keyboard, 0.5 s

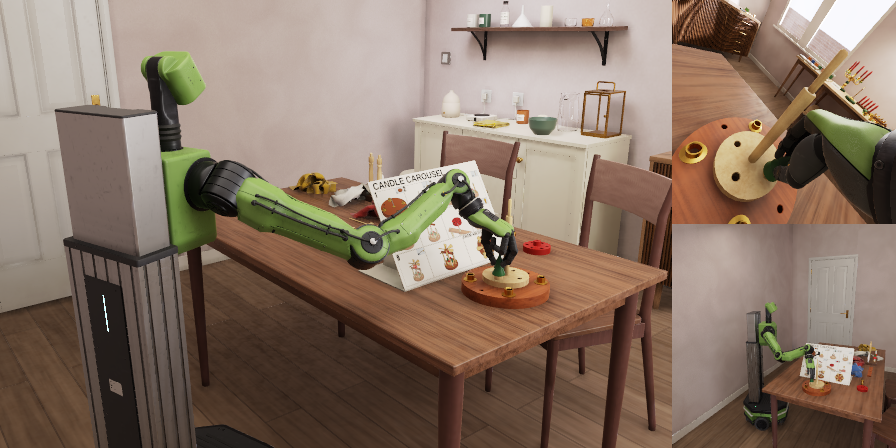R 396 577 1520, 8 100 -3, 87 -9 -48, 10, tips 15 34 124, 23 57 125, 6 59 125, -10 43 56. Base. Camera 672, -1 30 95, 100 2 0

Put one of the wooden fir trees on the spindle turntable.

> a1 f2 x2 thumb 0 -9 3 index 1 5 3 middle 0 5 3
